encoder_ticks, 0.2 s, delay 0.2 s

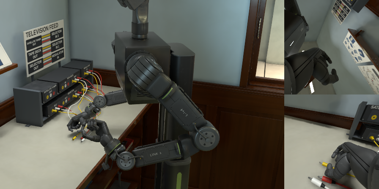R joints -43 17 19 113 51 -31 14, 298 -320 30, 26 48 -84, 88 -48 0, 10, tips 14 23 91, 14 56 91, 6 36 62, -8 34 55, -18 34 49. L joints -49 10 1 126 -24 58 -43, 285 156 291, 91 3 41, 17 89 -43, 11, tips 14 -23 91, 14 -56 92, 6 -37 63, -8 -34 56, -18 -33 50. Torso joints 842. Base. Camera 345 1395 892, -20 -91 -36, -98 21 3
1562,2241,2259,3338,2626,1691,2204,10,14,23,91,14,56,91,6,36,62,-8,34,55,-18,34,49,1489,2163,2059,3485,1771,2713,1555,11,14,-23,91,14,-56,92,6,-37,63,-8,-34,56,-18,-33,50,842,0,0,2048

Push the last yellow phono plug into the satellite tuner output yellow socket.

1607,2218,2214,3274,2593,1726,2185,10,14,22,90,14,56,92,6,36,62,-8,34,55,-18,34,49,1489,2163,2059,3485,1772,2714,1555,11,14,-22,91,14,-55,92,6,-37,63,-9,-34,55,-17,-33,50,842,0,0,2048
